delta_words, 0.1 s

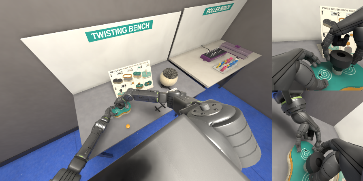R -134 690 369, 3 100 -2, -98 3 19, 45, tips 7 9 104, 21 66 105, 6 68 105, -8 34 53, -17 33 48. L -179 723 345, 56 70 44, 54 10 -84, 42, tips 14 -12 105, 20 -67 105, 5 -67 105, -8 -34 56, -17 -33 50. Base. Head -31 52. Camera 790, 0 79 62, 100 0 0

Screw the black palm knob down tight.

R left 1 up 2 away 5 tipaway 1 cw 40 tipleft 1 close 16t510523496i498488498m499485496r500500498l500500498 L down 9 near 1 tipaway 0 close 1t488500499i500500500m498503500r499500500l500500500 B500500500 E500500
